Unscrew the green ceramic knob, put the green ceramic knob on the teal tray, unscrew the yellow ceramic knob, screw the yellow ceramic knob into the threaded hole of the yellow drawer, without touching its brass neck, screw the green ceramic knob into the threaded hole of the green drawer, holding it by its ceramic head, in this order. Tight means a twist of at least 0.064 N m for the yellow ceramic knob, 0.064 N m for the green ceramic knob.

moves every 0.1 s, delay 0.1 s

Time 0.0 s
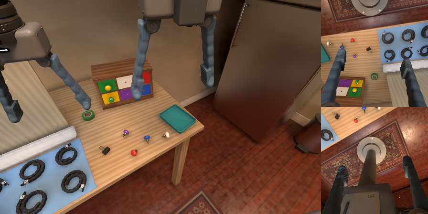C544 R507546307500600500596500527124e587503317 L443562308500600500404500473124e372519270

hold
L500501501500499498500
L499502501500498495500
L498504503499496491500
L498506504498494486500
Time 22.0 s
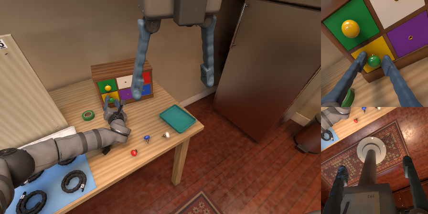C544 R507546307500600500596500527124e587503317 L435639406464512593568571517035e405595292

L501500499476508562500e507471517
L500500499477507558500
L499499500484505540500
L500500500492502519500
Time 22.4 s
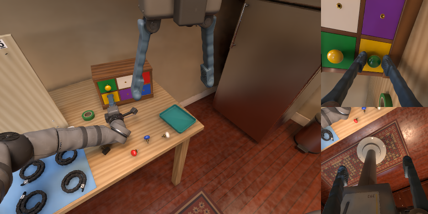C544 R507546307500600500596500527124e587503317 L435639406465511593498599487035e407586298

hold
L500501500499499501484
L500500500
L500500500500500500500
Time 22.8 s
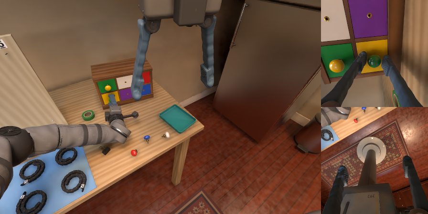C544 R507546307500600500596500527124e587503317 L435639406464512593481596480035e408584299

hold
hold
hold
L500500500501499496500
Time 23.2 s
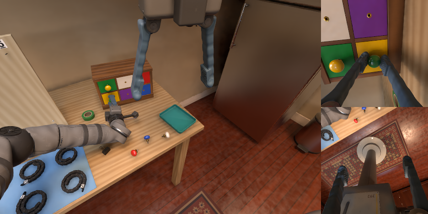C544 R507546307500600500596500527124e587503317 L435639406465512593481596481025e408584299

L500500500508497478500
L500500500515495458490
L500500500521493444500
L500500500523492440500e494524485
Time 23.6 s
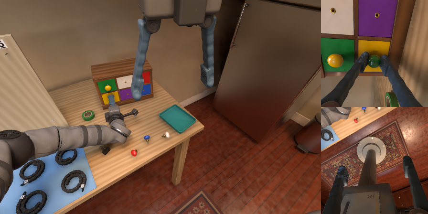C544 R507546307500600500596500527124e587503317 L435639406465512593505599489025e407587297

L500500500523492439500
L500500500524492439500
L500500500524492438504
L500500500524491438500
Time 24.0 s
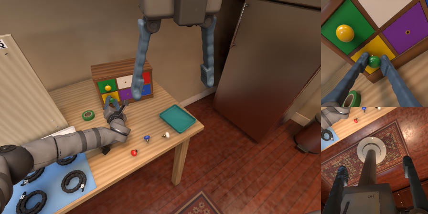C544 R507546307500600500596500527124e587503317 L435639406465512593578559521024e405598290

L500500500523491439500e504525485
L500500500523491439500e506523486
L500500500524491439500e508523486
L500500500524491438504
